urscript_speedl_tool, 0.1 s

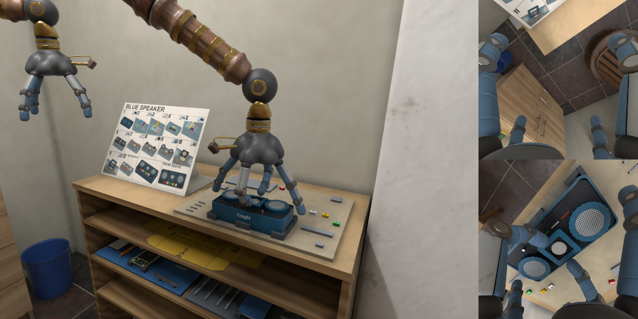R 44 306 653, -1 100 2, 49 -1 87, 49, tips 0 -35 165, 122 0 174, 0 34 166, -123 0 174. L -567 111 874, 0 100 0, 95 0 -30, 195, tips 0 110 179, 110 0 179, 0 -110 179, -110 0 179. Camera 373, 0 29 96, 100 -1 0

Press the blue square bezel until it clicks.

speedl(in_tool([0.000, 0.000, 0.000, 0.00, 0.00, 0.00]), a=5) # right
rq_move(189) # right
set_thumb([0.000, 0.000, 0.000]) # right
set_index([0.031, 0.000, -0.025]) # right
set_middle([0.000, 0.000, 0.000]) # right
set_ring([-0.027, 0.000, -0.018]) # right
speedl(in_tool([0.000, 0.000, 0.000, 0.00, 0.00, 0.00]), a=5) # left
rq_move(0) # left
set_thumb([0.000, 0.000, 0.000]) # left
set_index([0.000, 0.000, 0.000]) # left
set_middle([0.000, 0.000, 0.000]) # left
set_ring([0.000, 0.000, 0.000]) # left
